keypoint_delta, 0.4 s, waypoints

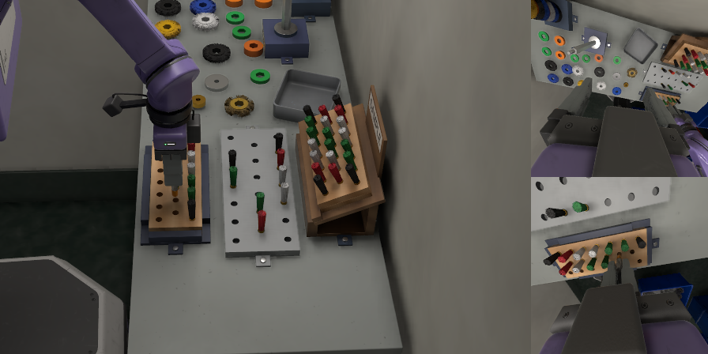R -120 994 1037, 0 100 0, 6 0 -100, 12. L 58 744 1407, 0 100 0, 12 0 -99, 94. Base. Camera 1082, 2 69 72, 100 -3 0

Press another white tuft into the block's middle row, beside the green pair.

R501517499500499487499499511 L500500500 B500500500
